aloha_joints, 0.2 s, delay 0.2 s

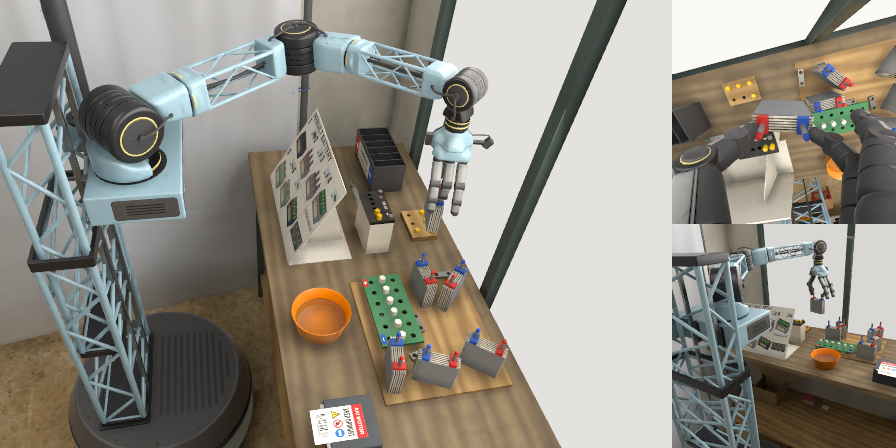R joints -37 85 -94 85 86 95 57, 825 -54 304, 1 0 -100, -27 -96 0, 67, tips 0 -48 176, 30 95 176, 0 43 178, -30 95 176. Torso joints 657. Base. Camera 257 -1061 1168, 20 70 -68, 98 -21 8
[-0.637, 1.492, -1.649, 1.476, 1.504, 1.650, 1.002, 0.44, 0.000, -0.048, 0.176, 0.030, 0.095, 0.176, 0.000, 0.043, 0.178, -0.030, 0.095, 0.176, 0.657, 0.000, 0.000, 0.000]

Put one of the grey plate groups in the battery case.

[-0.801, 1.496, -1.646, 1.493, 1.504, 1.648, 0.745, 0.34, 0.000, -0.021, 0.170, 0.030, 0.095, 0.176, 0.000, 0.005, 0.167, -0.030, 0.095, 0.176, 0.658, 0.000, 0.000, 0.000]
